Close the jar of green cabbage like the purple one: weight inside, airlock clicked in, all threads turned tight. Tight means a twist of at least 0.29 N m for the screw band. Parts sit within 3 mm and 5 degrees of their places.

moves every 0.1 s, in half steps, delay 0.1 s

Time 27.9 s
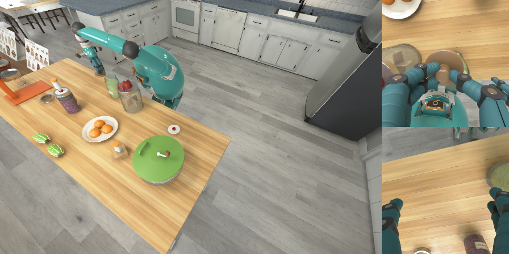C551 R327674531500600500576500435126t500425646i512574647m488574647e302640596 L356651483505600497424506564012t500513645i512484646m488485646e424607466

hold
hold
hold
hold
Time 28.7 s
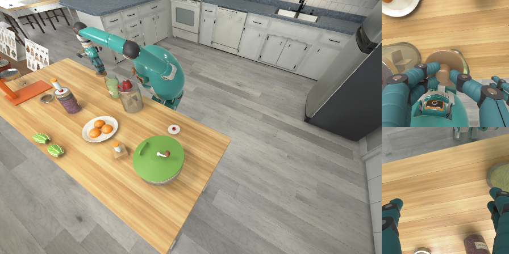C551 R328673531500600500576500435126t500425646i512574647m488574647e302640597 L357652486505600496424506564012t500513645i512484646m488485646e424607466

L522532561
L523532560502500501500
L517524545e496506495
L510512528e492510494
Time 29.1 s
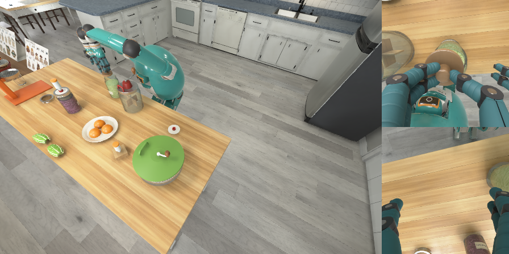C551 R328673531500600500576500435126t500425646i512574647m488574647e302640597 L361659498504600496424506564012t500513645i512484646m488485646e425606467

L502506513e495508497
L501502503e498502499
hold
hold
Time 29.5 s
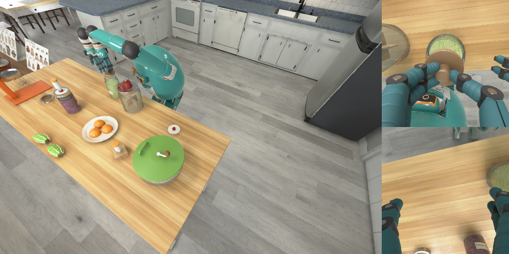C551 R328674531500600500576500435126t500425646i512574647m488574647e302640597 L362661502504600497424505564012t500513645i512484646m488485646e424607466

L497506496497500501500
L492512494
L492526494497500501500
L494538494497500501500
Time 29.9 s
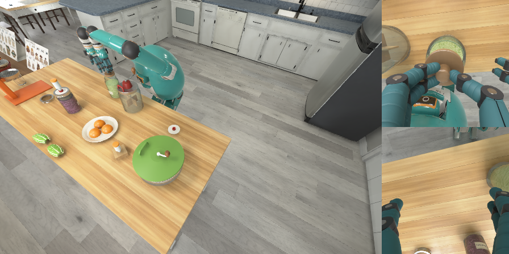C551 R328673531500600500576500435126t500425646i512574647m488574647e302640597 L362662501504600496424506564012t500513645i512484646m488485646e423607466

L497542496
L498540499
L500532500
L500524500
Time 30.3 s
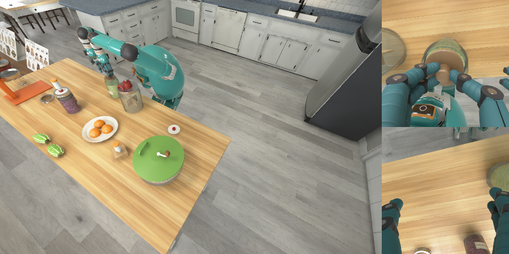C551 R328673531500600500576500435126t500425646i512574647m488574647e302640597 L361671500504600494424506564012t500513645i512484646m488485646e422610464

L500518500
L500516500
hold
hold
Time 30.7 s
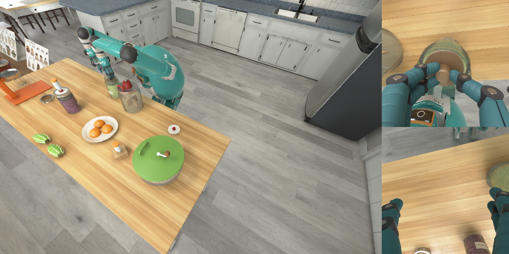C551 R328673531500600500576500435126t500425646i512574647m488574647e302640597 L361675500504600494424506564012t500513645i512484646m488485646e421612463

hold
L500500500t500494497i500505498m500505498
L500502500t500501500i500501500m500501500
L500500500t500501500i500498500m500498500
L500494500t500502500i500497500m500497500
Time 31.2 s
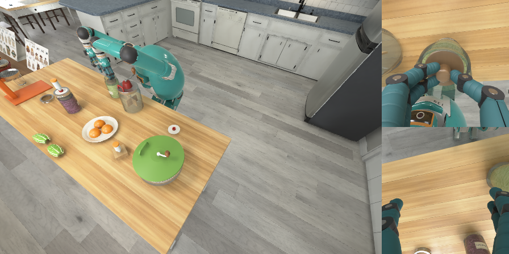C551 R328673531500600500576500435126t500425646i512574647m488574647e302640597 L361676500503600495424506564014t500515645i512484647m488484646e421612463

L500484500
L500476500
L500464500t500502500i500501500m500501500
L501454494i500501500m500501500
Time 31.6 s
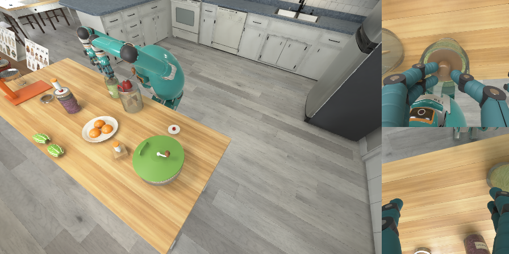C551 R328673531500600500576500435126t500425646i512574647m488574647e302640597 L361672500503600495424506564018t500517645i512481646m488482646e421611463

L492452464t500502500
L486458432e516498486
L491466409502500501500e525502475
L502468399
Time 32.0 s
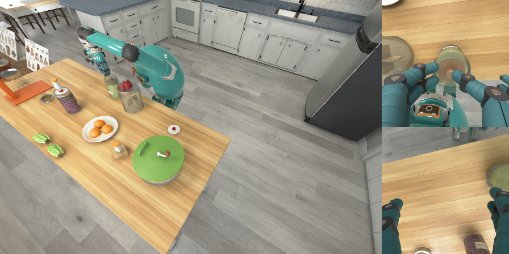C551 R328673531500600500576500435126t500425646i512574647m488574647e302640597 L359662490503600495424506564019t500519645i512482646m488483646e424610463

L517476396
L530480396
L542488400
L550492402500500500500e561508458
